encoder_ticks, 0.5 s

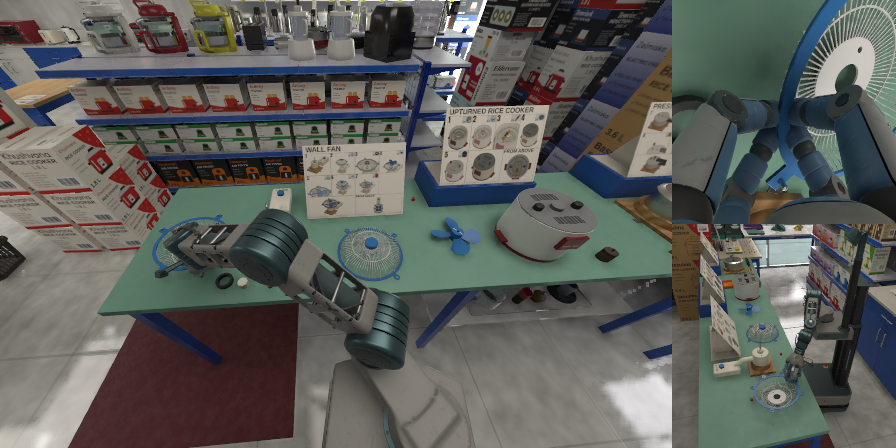R joints -42 -36 41 81 16 29 61, 385 660 926, 33 40 -86, 93 2 37, 0, tips 0 -10 156, 13 0 155, 0 9 157, -12 0 157. Torso joints 584. Base. Head 7 47. Camera 20 175 1556, 68 9 -73, 13 -99 0
1571,1635,2514,2969,2232,2377,2743,0,0,-10,156,13,0,155,0,9,157,-12,0,157,584,0,0,2048,2133,2578

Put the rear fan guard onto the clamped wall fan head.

1603,1607,2310,3050,2296,2505,2727,0,0,10,143,-12,0,138,0,-21,135,18,-1,136,584,0,0,2048,2133,2578
